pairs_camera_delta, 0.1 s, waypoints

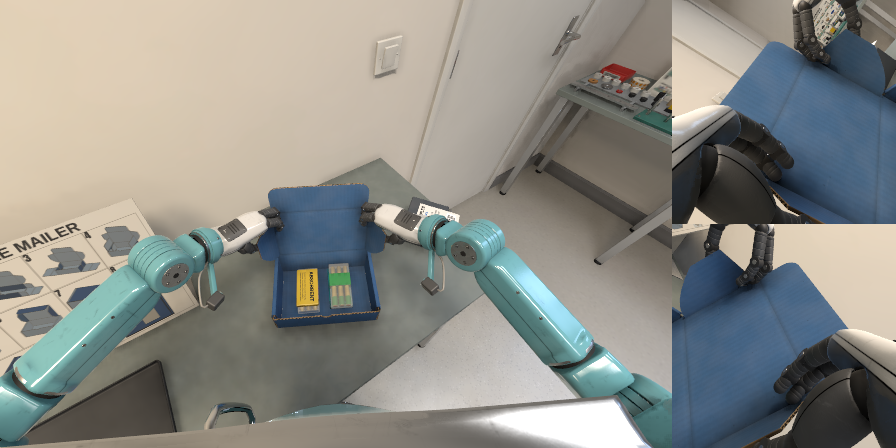R 90 12 623, -21 18 96, -76 -65 -4, 47, tips 15 15 125, 21 77 125, 4 77 125. L -150 27 612, 14 17 98, -69 72 -2, 48, tips 15 -15 125, 21 -78 125, 4 -77 125. Base. Head -4 52. Camera 694, 0 -61 -79

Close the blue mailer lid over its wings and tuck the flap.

R: position x=-11 y=+2 z=-3 rotation rx=+0.5 ry=+7.8 rz=+13.4 grip=-3 thumb thumb_x=+2 thumb_y=+2 thumb_z=+0 index index_x=+0 index_y=-1 index_z=+0 middle middle_x=+0 middle_y=+1 middle_z=+1 | L: position x=+11 y=+1 z=-2 rotation rx=+1.1 ry=-8.3 rz=-13.2 grip=-1 thumb thumb_x=+2 thumb_y=-2 thumb_z=+0 index index_x=+0 index_y=+0 index_z=+0 middle middle_x=+0 middle_y=-1 middle_z=+0 | base forward=+0 left=+0 turn_left=+0.0 | head pan=+0.2 tilt=+0.0
